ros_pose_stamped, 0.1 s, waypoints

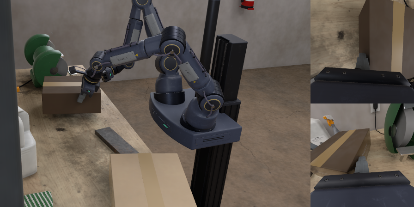R 469 -247 109, 94 10 -34, 7 -99 -12, 0. L 555 -43 113, 24 -38 -89, -31 -90 30, 0. Camera 975 1469 851, -42 -80 -43, -90 42 9
right_pose: {position: {x: 0.4685, y: -0.2466, z: 0.1088}, orientation: {x: -0.818, y: 0.005, z: -0.572, w: 0.067}}
right_gripper: {position: 0.0000}
left_pose: {position: {x: 0.5551, y: -0.0425, z: 0.1134}, orientation: {x: 0.963, y: -0.134, z: 0.150, w: 0.177}}
left_gripper: {position: 0.0000}

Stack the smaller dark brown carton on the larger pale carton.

right_pose: {position: {x: 0.4700, y: -0.2261, z: 0.1136}, orientation: {x: -0.818, y: -0.006, z: -0.570, w: 0.076}}
left_pose: {position: {x: 0.5491, y: -0.0373, z: 0.1185}, orientation: {x: 0.960, y: -0.141, z: 0.147, w: 0.190}}
left_gripper: {position: 0.0005}
